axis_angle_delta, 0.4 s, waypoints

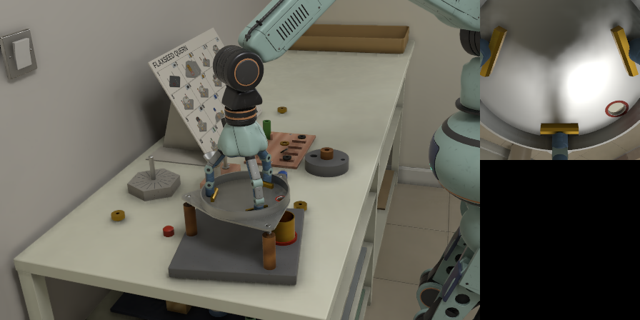R 440 434 129, -1 0 -100, -98 -18 1, 125, tips 0 -71 147, 61 34 147, -60 35 147. Base. Camera 88 1356 647, 33 -85 -41, -94 -34 -5

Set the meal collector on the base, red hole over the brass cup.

position: 0.0 0.0 -0.6; rotation: 0.00 -0.28 -0.96 0.1; gripper: 11.0; thumb: 0.0 3.9 -0.1; index: -5.0 -2.9 -0.7; middle: 4.9 -3.0 -0.7
